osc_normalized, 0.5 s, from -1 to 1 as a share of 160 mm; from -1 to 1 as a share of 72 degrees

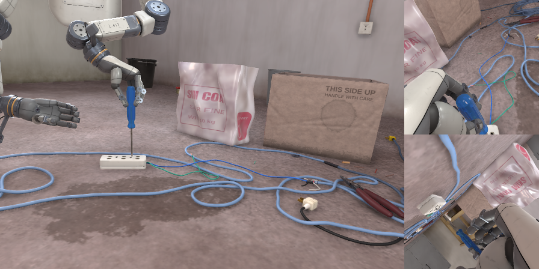R 391 -26 122, 74 67 3, -64 72 -28, 50, tips 15 14 124, 21 79 125, 4 79 125, -12 80 122, -27 82 109. L 435 159 192, 33 16 -93, 27 -96 -7, 11, tips 14 -33 123, 22 -58 126, 5 -61 124, -13 -52 122, -28 -55 109. Camera 1246 157 329, -93 25 -26, 24 97 7

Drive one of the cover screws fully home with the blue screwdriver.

[0.000, 0.000, 0.000, 0.000, 0.000, 0.000, -0.04, 0.000, 0.000, 0.000, 0.000, 0.000, 0.000, 0.000, 0.000, 0.000, 0.000, 0.000, 0.000, 0.000, 0.000, 0.000, -0.002, 0.001, -0.022, 0.000, -0.002, -0.483, 0.99, 0.007, 0.001, 0.000, 0.000, 0.000, 0.000, 0.000, 0.000, 0.000, 0.000, 0.000, 0.000, 0.000, 0.000, 0.000]
